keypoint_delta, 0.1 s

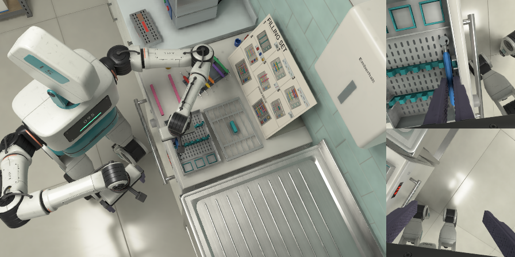R -182 1342 268, 0 100 0, -68 0 -73, 128. L -23 1540 542, -4 99 13, -95 0 -32, 11. Base. Camera 1576, 3 93 35, 100 -3 0

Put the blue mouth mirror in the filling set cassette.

R500500500 L500503500510500503490500496 B500500500
